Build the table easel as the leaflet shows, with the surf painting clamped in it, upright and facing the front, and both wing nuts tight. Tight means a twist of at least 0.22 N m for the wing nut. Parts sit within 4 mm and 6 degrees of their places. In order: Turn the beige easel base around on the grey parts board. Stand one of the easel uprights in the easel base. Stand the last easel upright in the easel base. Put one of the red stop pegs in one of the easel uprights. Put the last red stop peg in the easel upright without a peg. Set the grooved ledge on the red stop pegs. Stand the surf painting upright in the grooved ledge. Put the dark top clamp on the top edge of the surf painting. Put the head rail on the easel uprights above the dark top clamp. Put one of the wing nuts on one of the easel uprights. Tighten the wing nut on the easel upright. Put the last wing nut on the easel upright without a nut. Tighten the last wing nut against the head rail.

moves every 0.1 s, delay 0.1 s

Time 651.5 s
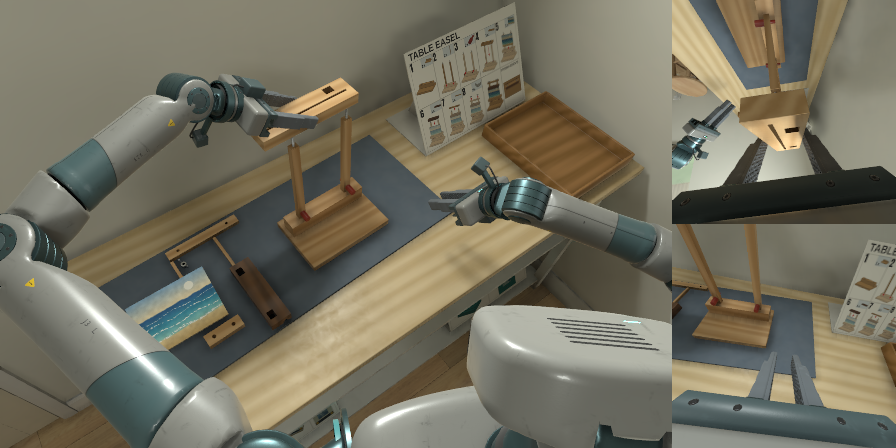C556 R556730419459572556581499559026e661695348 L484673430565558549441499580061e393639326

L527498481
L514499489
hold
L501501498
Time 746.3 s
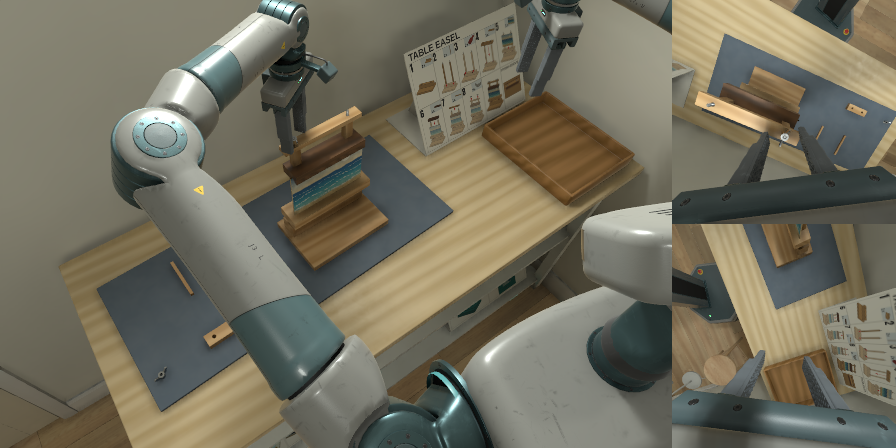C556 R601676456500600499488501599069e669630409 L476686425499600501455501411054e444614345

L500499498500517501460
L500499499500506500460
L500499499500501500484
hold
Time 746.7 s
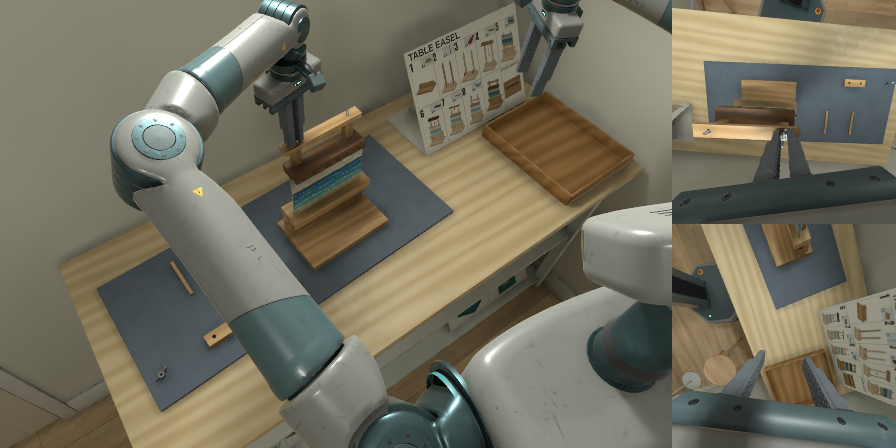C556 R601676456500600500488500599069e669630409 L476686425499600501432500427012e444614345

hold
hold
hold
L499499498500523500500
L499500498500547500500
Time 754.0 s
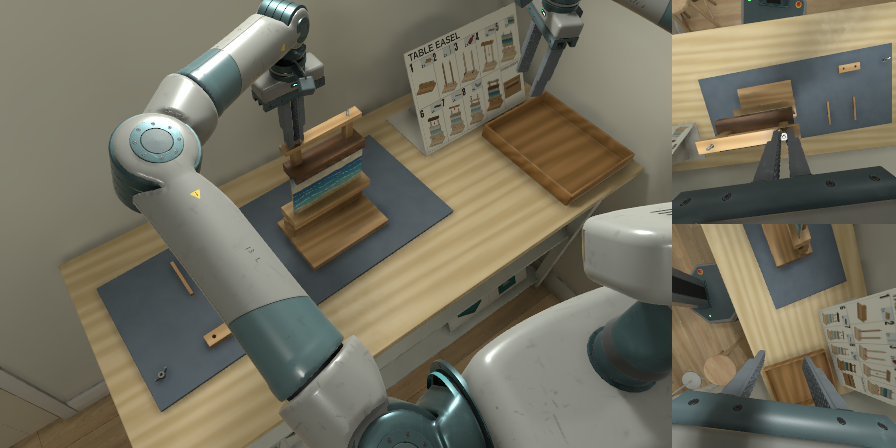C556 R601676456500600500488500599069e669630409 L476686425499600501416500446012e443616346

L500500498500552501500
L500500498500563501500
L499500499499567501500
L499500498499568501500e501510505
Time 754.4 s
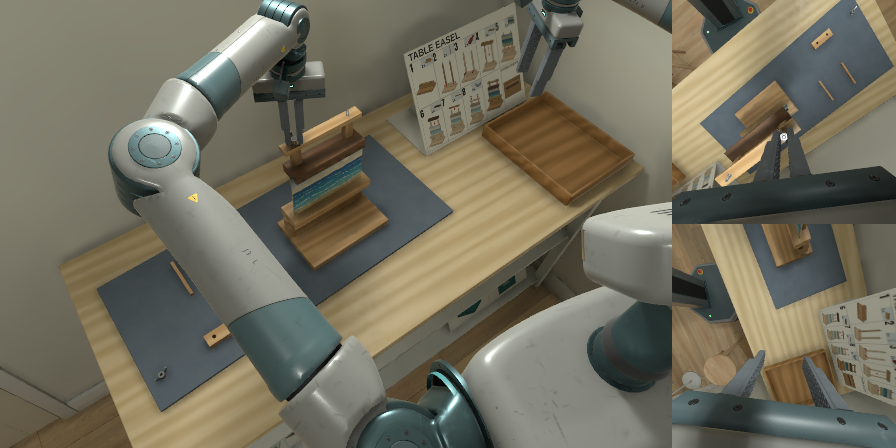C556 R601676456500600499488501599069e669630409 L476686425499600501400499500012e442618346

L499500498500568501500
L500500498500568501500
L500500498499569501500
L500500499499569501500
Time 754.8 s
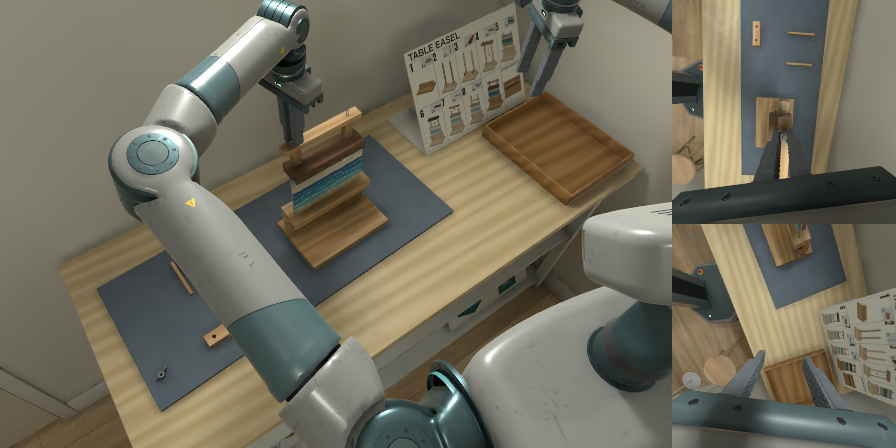C556 R601676456500600499488501599069e669630409 L476686425499600501433498574012e441621346

L500500499499568500500e501508503
L499500499499568501500
L499500498500568501500
L500500498500569501500
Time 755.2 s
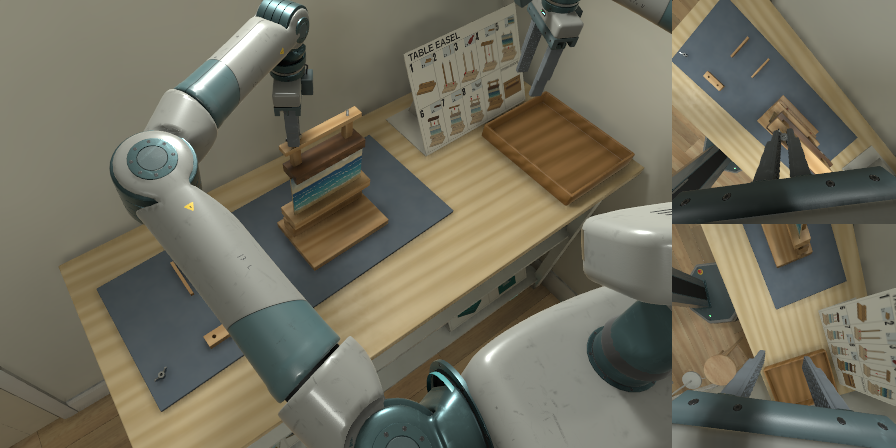C556 R601676456500600500488500599069e669630409 L476686425499600501510499599012e441624347

L500500498500568501500
L500500499499568501500
L500500499499568501500
L500500499499568501500e502504502
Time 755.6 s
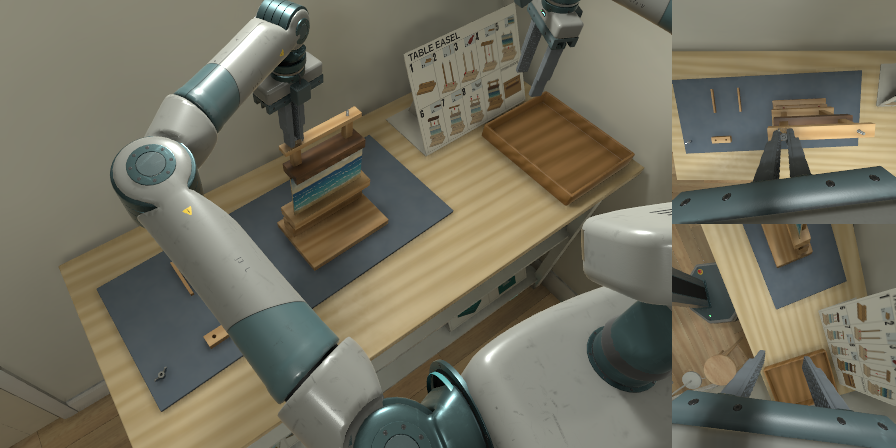C556 R601676456500600500488501599069e669630409 L476686425499600501581500559012e440627347

L500500498500566501500
L500500498500552500500
L499500499500535500500
L499500499500518500500
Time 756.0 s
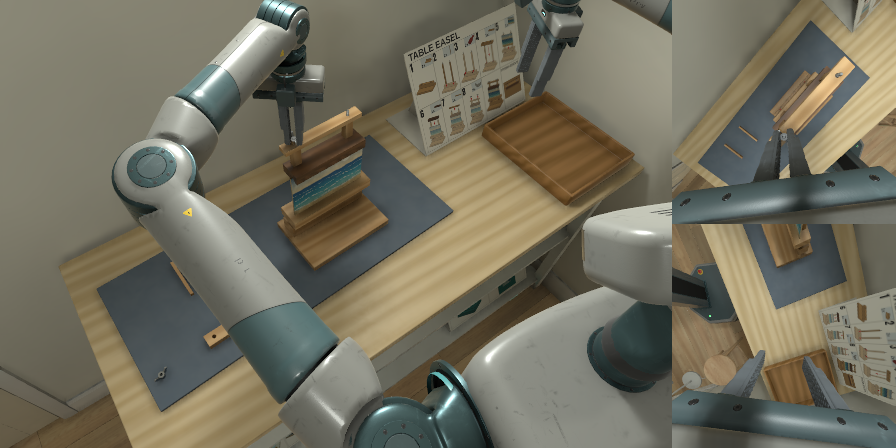C556 R601676456500600499488501599069e669630409 L476686425499600501599501485012e440628347

L500500499500508500500
hold
hold
hold
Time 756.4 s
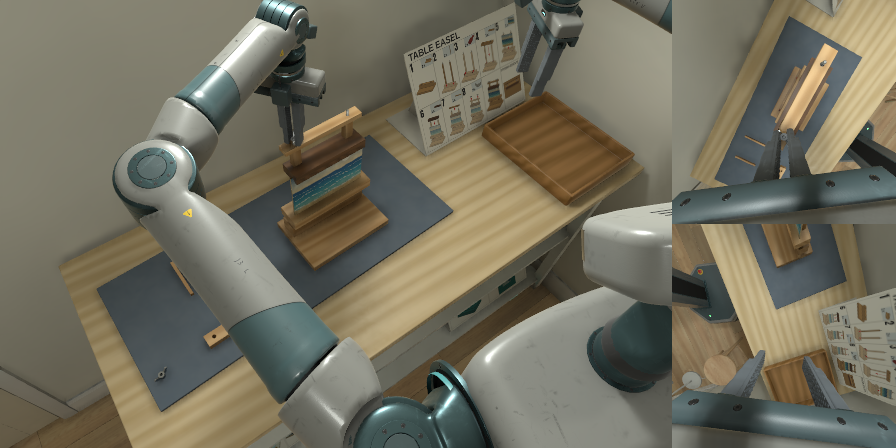C556 R601676456500600500488500599069e669630409 L476686425499600501595501469012e440628348

L500499498500476500540
L500499498501453499540
L500499499501437499531
L499499498501433499500
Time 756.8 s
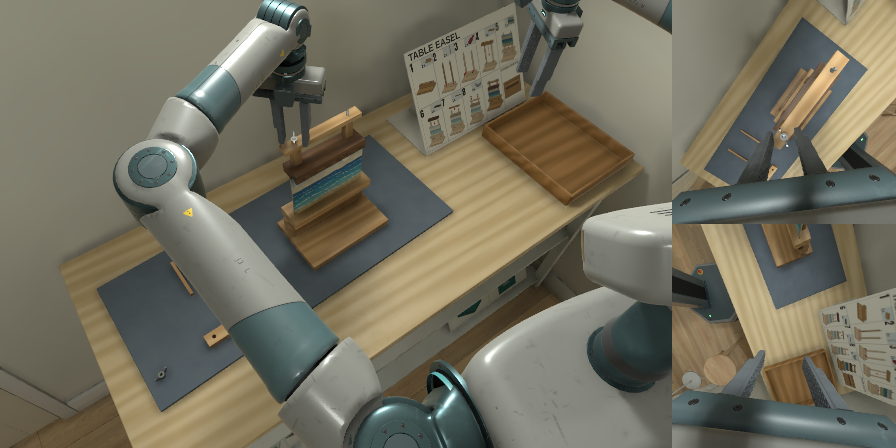C556 R601676456500600499488501599069e669630409 L476686425499600501600501492052e440628348

L499499498501432499500e503494501
L500499498501432499500
L500498499501432499500
L500499499500433499500
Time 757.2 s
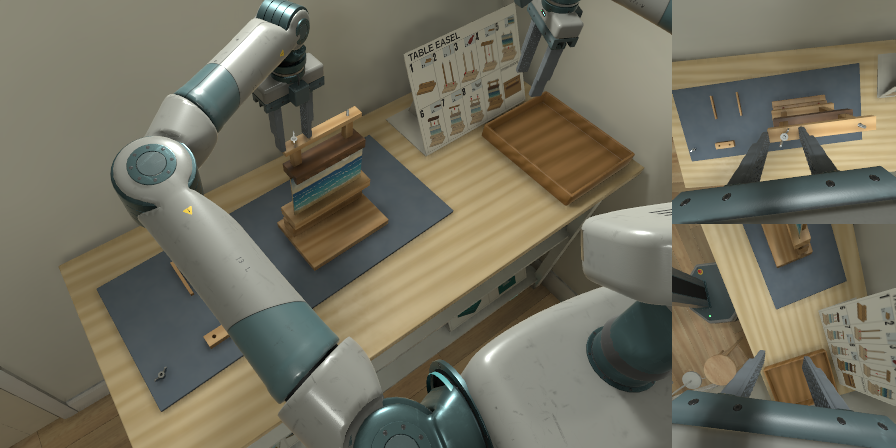C556 R601676456500600499488501599069e669630409 L476686425499600502573500568054e440626347

L499499499501433499500
L499499498501432499500e503494501
L499499498501432499500
L500499498501432499500
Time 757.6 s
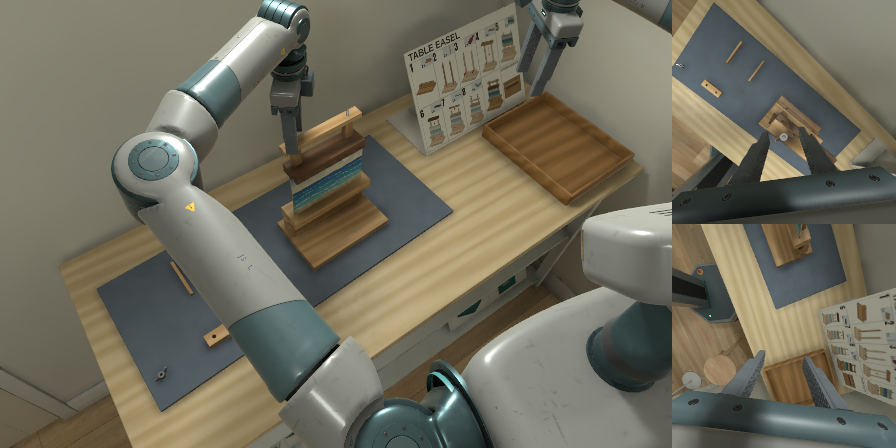C556 R601676456500600499488501599069e669630409 L476686425499600501499499600054e441624347

L500499498501433499500
L500499499501432499500
L499499499501432499500e504492501
L499499498501432499500
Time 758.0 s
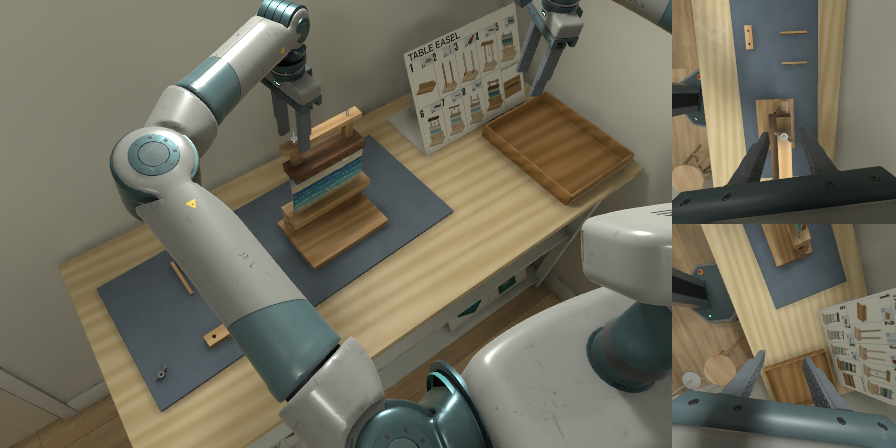C556 R601676456500600499488501599069e669630409 L476686425499600501425499567054e441622347

L500499498501433499500
L500499498501433499500
L500499498501432499500
L499499498501435499500e505491501
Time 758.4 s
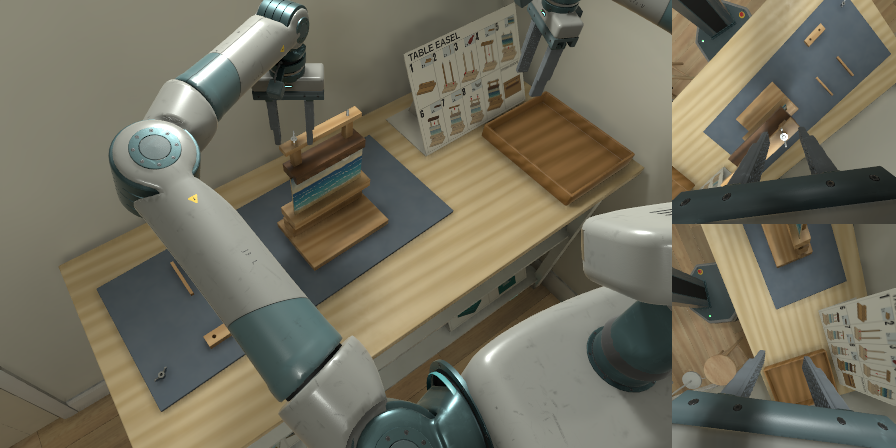C556 R601676456500600499488501599069e669630409 L476686425499600501401499490054e442618346

L499499499501448500500
L500499498500462500500
L500499498500473500500
L500499499500477499500
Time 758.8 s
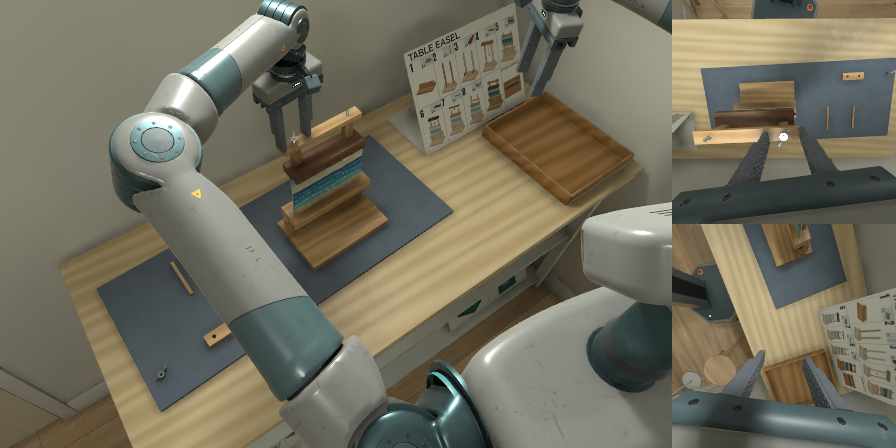C556 R601676456500600499488501599069e669630409 L476686425499600501429500430054e443615345

L499499499501478499500
L499499498501475499500
L499499498501462500500
L500499498500448500500
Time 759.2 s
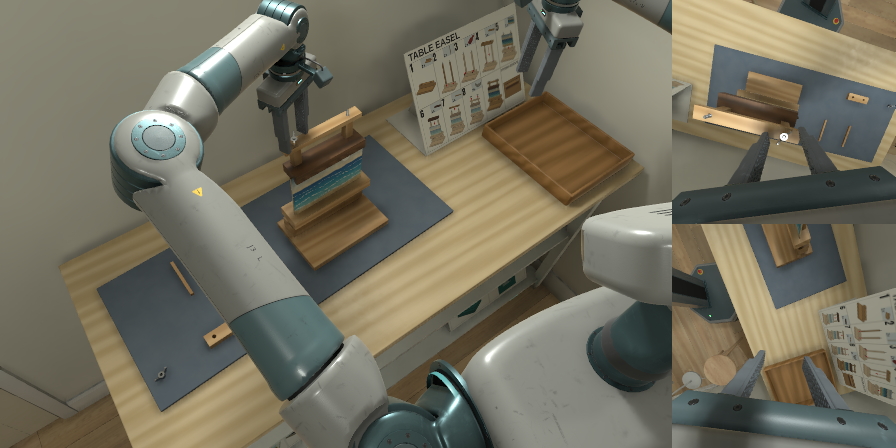C556 R601676456500600499488501599069e669630409 L476686426499600502452501412054e443614345

L500499498500438499500
L500499499500434499500e509489502
L500499499501432499500
L500499498501436499460
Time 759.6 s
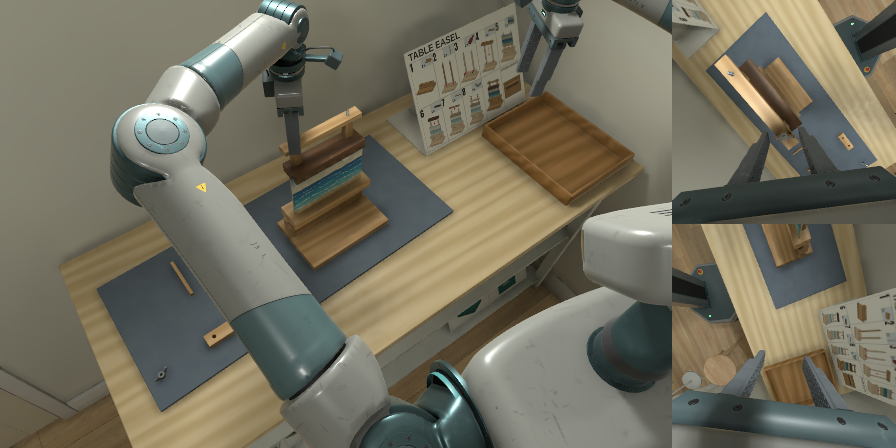C556 R601676456500600499488501599069e669630409 L476686425499600501519501402054e445611345

L499499498501456499460
L499499498500483500460
L499499498499517500500
L500499498499544501500
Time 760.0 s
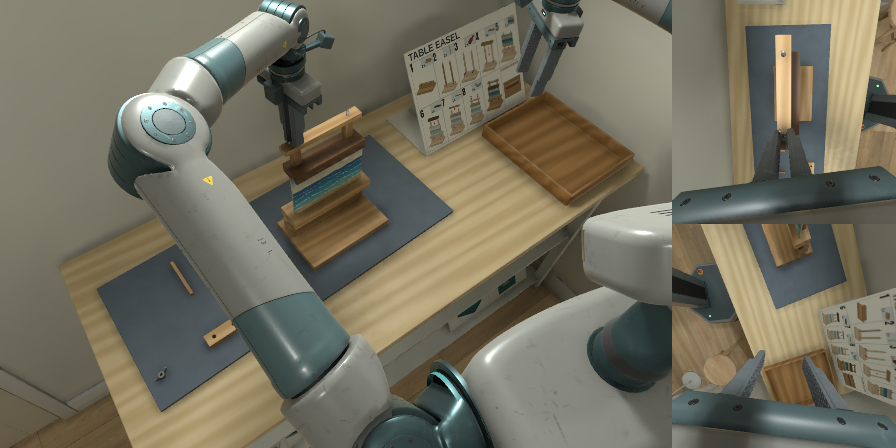C556 R601676456500600500488500599069e669630409 L476686425499600502570502429014e447607345

L500499499500560501500
L500499498500566501500
L499499498500568500500
L499500498500568500500
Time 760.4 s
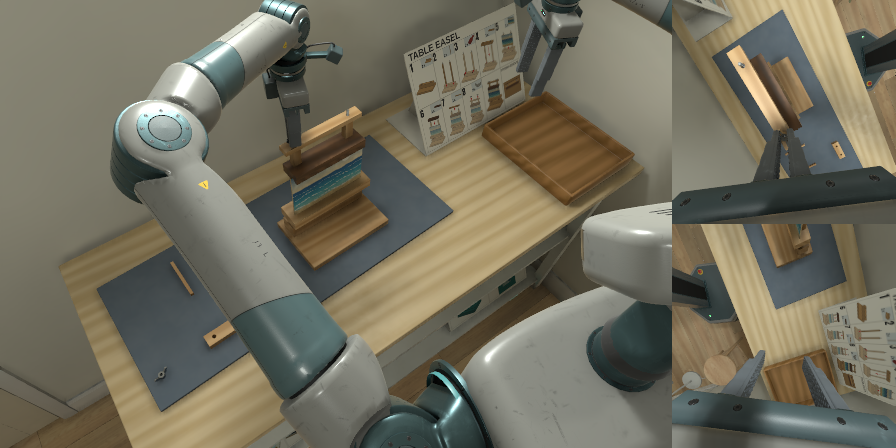C556 R601676456500600499488501599069e669630409 L476686425499600501516501401012e445611345

L499500499500568501500e498512504
L500499499500566501500
L500499499500553501500
L500499498500538500500
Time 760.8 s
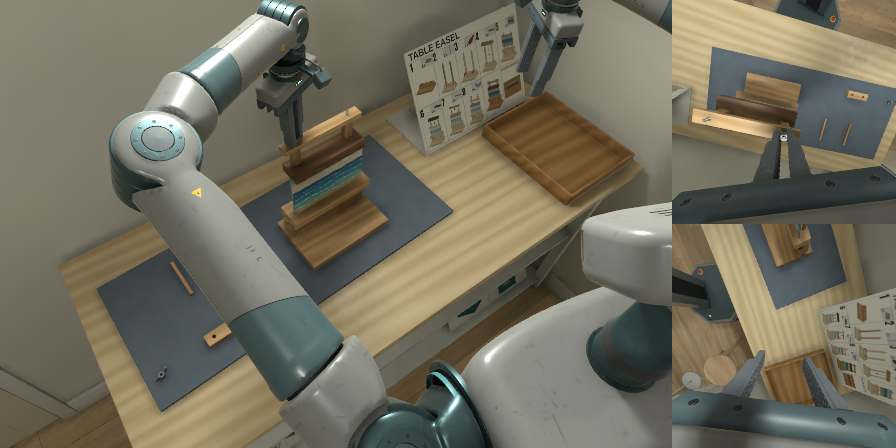C556 R601676456500600500488500599069e669630409 L476686425499600501438500422012e443615345

L500499498500527500500
L500499498500523500500
L500499498500523500500
L500499499500525500500
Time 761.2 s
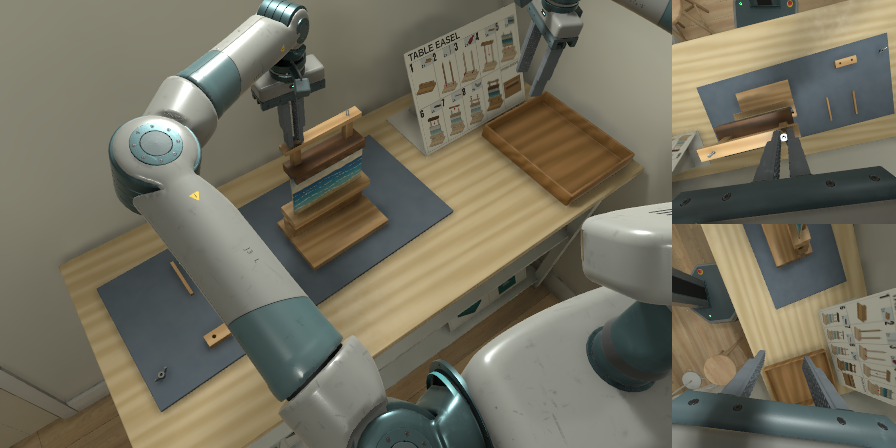C556 R601676456500600499488501599069e669630409 L476686425499600501411500454012e442617346

L500499499500538500500
L500500499500553501500
L500500498500563501500e499510503
L499500498500567501500
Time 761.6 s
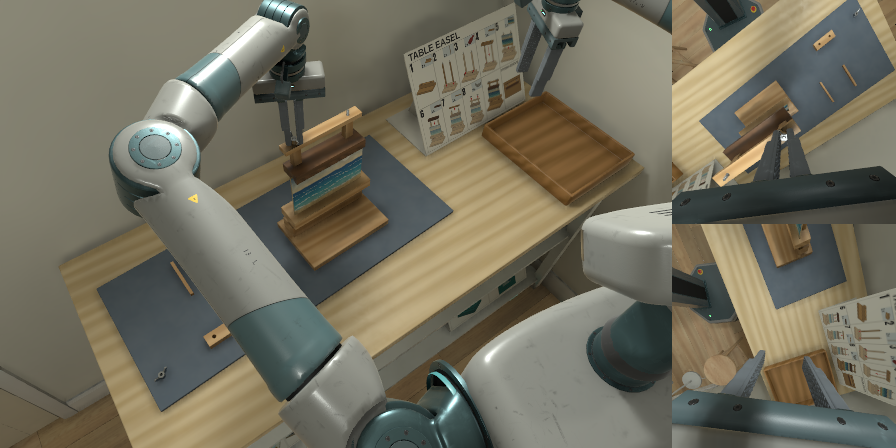C556 R601676456500600499488501599069e669630409 L476686425499600501400499496012e442619346

L499499498499568501500
L499500499499568501500
L500500499499568501500e501508503
L500500498499568501500
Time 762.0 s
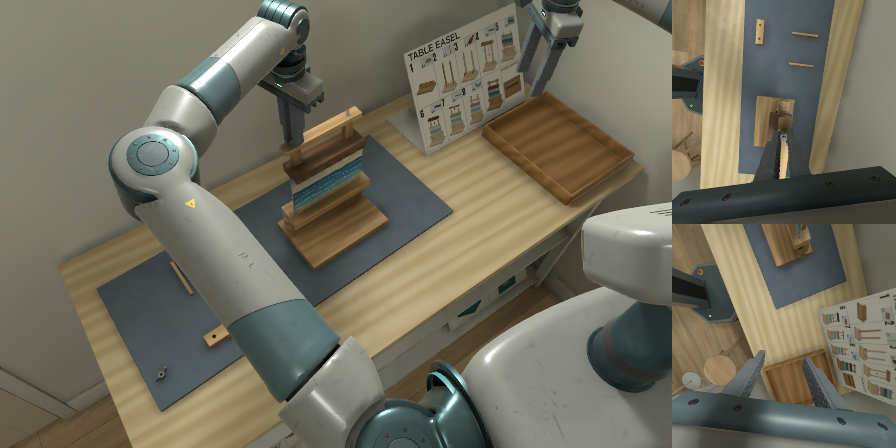C556 R601676456500600499488501599069e669630409 L476686425499600501429498571012e441622346

L500500498499568501500
L500500498499569501500
L499500498499569501500
L499500498499568501500
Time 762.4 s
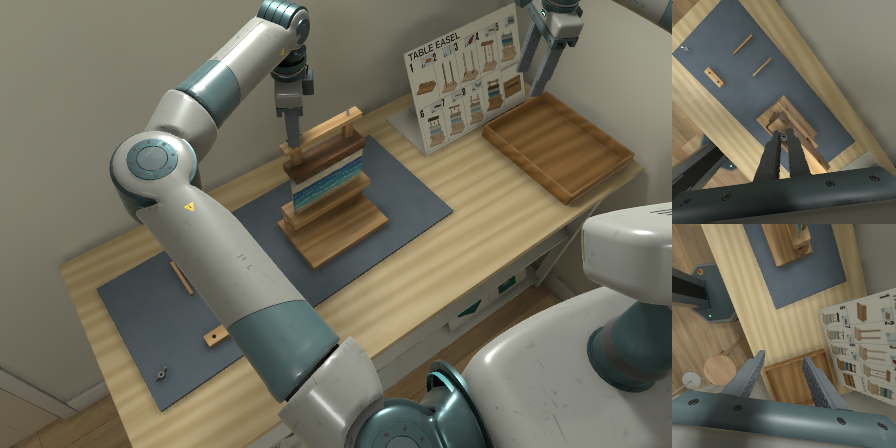C556 R601676456500600499488501599069e669630409 L476686425499600501505499600012e441624347

L500500498499568501500
L500500498499568501500e502505503
L500500498499568501500
L500500498499568501500
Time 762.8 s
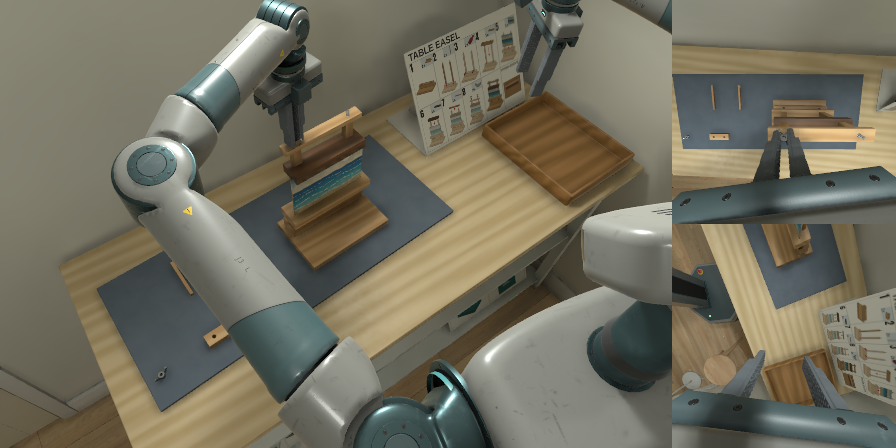C556 R601676456500600499488501599069e669630409 L476686425499600501578500563012e440627347

L500500498499567501500
L499500499500562501500
L499499499500542500500
L499499498500521500500
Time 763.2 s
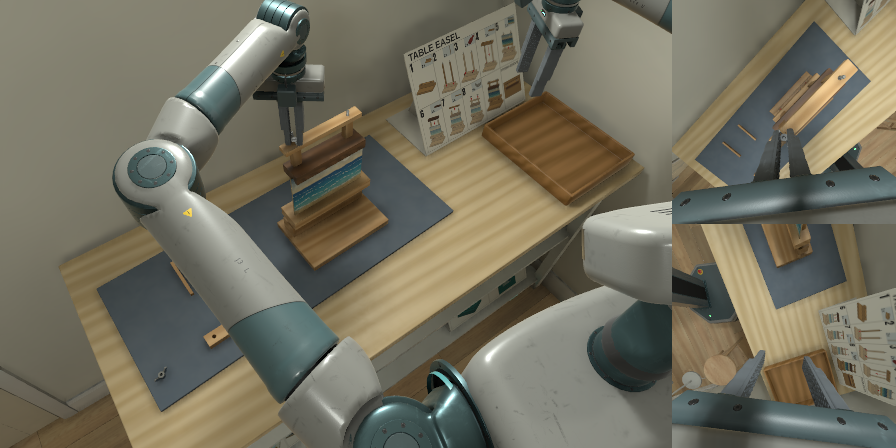C556 R601676456500600499488501599069e669630409 L476686425499600501599501487012e440629348

hold
hold
hold
L500499499500477500540
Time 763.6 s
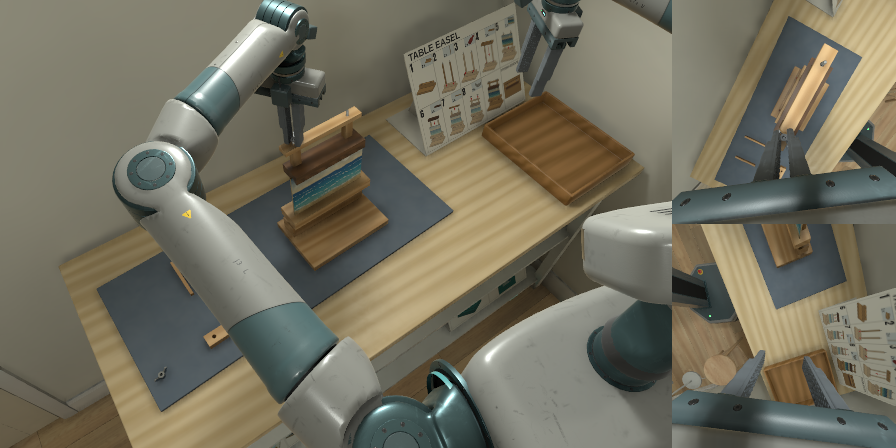C556 R601676456500600499488501599069e669630409 L476686425499600501595501469012e440629348

L500499499500454499540e504495502
L500499499501437499522
L500499498501433499500
L500499498501432499500
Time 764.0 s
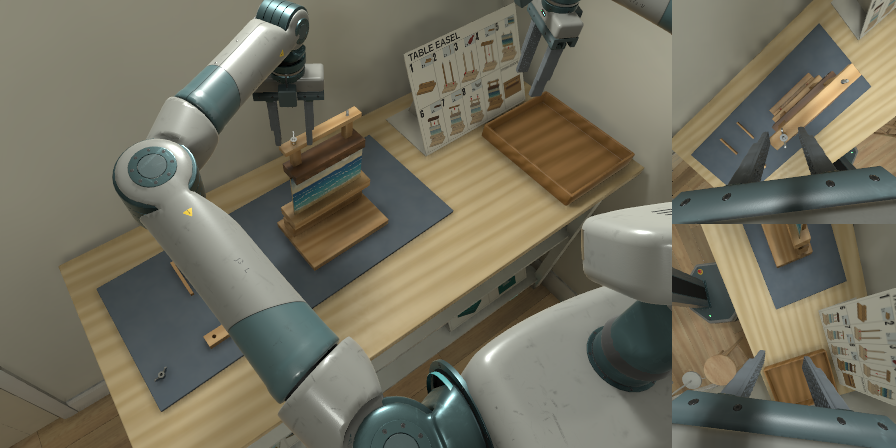C556 R601676456500600499488501599069e669630409 L476687426499600501599501512054e440628347

L500499498501432499500
L499499498501432499500
L499499498500433499500
L499499498500433499500e504494502
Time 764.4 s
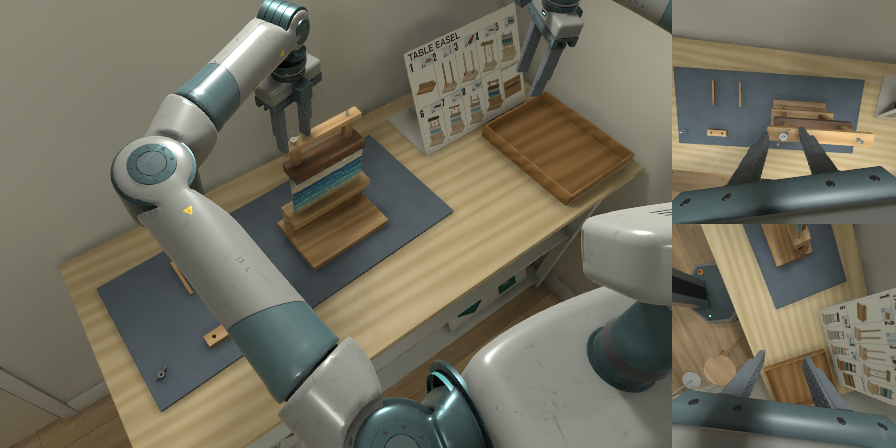C556 R601676456500600499488501599069e669630409 L476687425499600502558499582054e440626347

L500499499501432499500
L500498499501432499500
L500499498501432499500
L499499498501433499500
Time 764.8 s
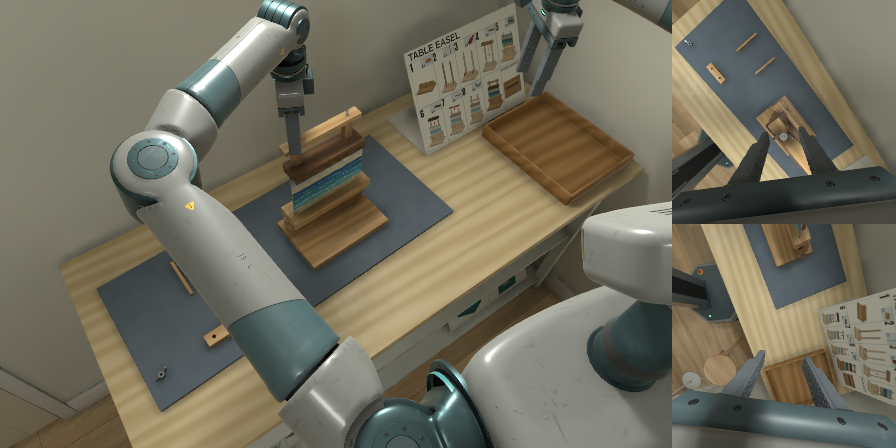C556 R601676456500600499488501599069e669630409 L476686425499600501479499598054e441623347

L499499498501432499500e503493500
L500499499501432499500
L500499499501432499500
L500499498501433499500
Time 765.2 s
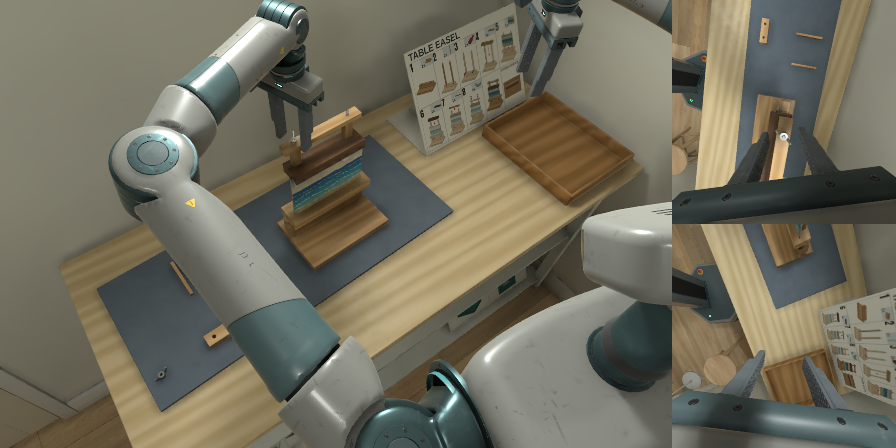C556 R601676456500600499488501599069e669630409 L476686425499600501413499550054e441621346

L499499498501433499500e505491502
L499499498501432499500
L500499498501432499500
L500499498501432499500
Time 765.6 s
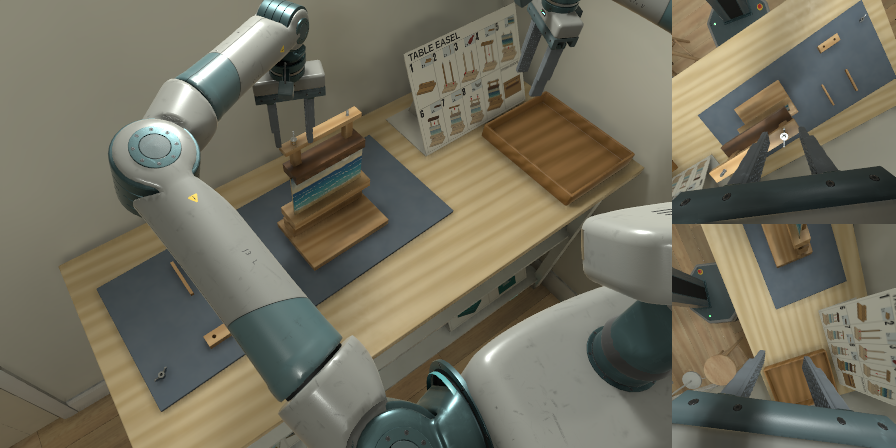C556 R601676456500600499488501599069e669630409 L476687425499600501405500470054e442617346

L500498499500435499500
L499499499500448499500
L499499499500463500500
L500499498500473500500
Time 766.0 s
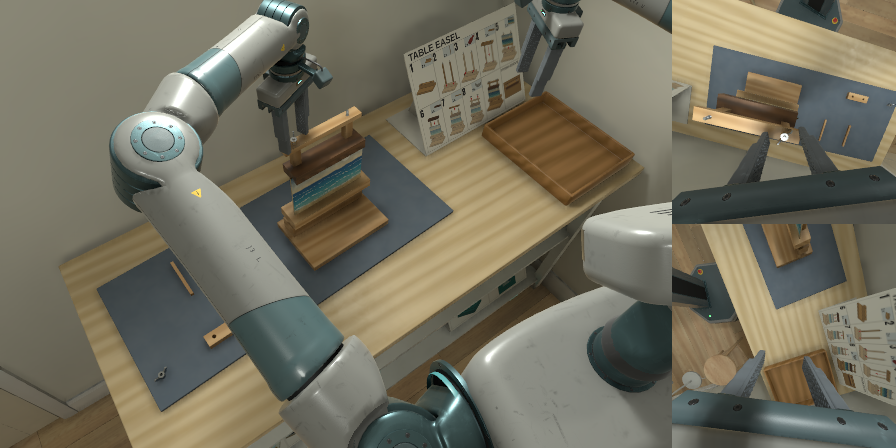C556 R601676456500600500488500599069e669630409 L476686425499600501454501411054e443615346

L500499498500477500500
L500499498501478500500
L499499498501475500500e504496502
L499499498501462499500
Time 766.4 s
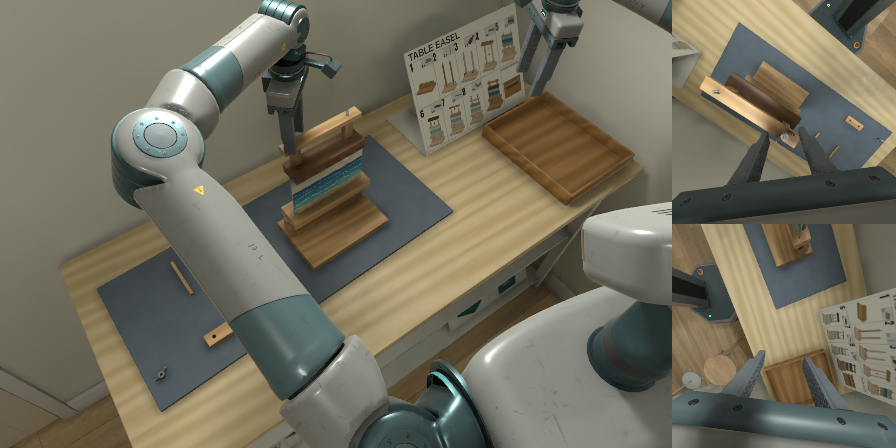C556 R601676456500600499488501599069e669630409 L476686425499600501484501401054e444613345

L500499498500448499500
L500499498500438499500
L500499499500437499460
L499499499501456499460e507492502
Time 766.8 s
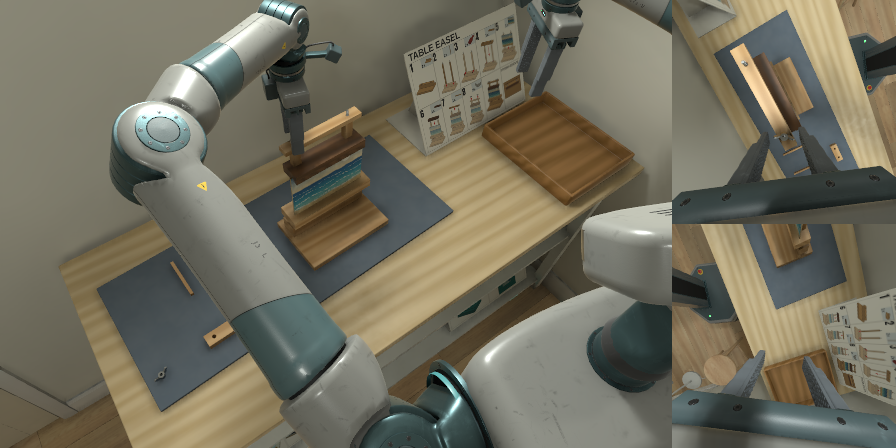C556 R601676456500600499488501599069e669630409 L476686425499600501539501408054e445610345

L499499499501483500463
L499499498500517500500
L500500498500544501500
L499500498499560501500
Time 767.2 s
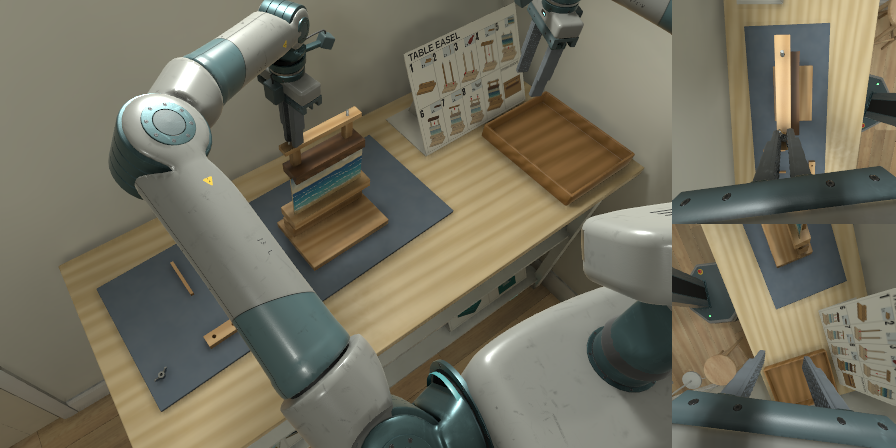C556 R601676456500600499488501599069e669630409 L476686425499600501565502424013e446608345

L499500498499566501500
L499500498499568501500
L500500498500568501500
L500500498500568500500
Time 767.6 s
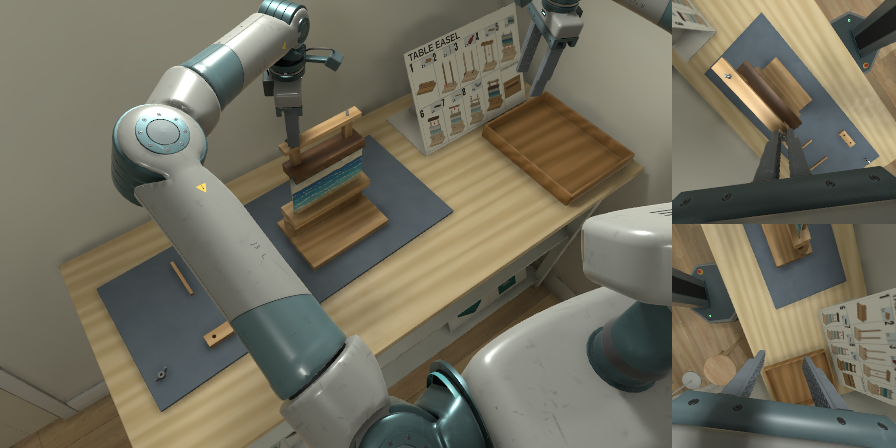C556 R601676456500600499488501599069e669630409 L476686425499600501494501400012e444612345

L500500498500568500500e498512504
L499500499500569500500
L500500499500569501500
L500500499500568501500
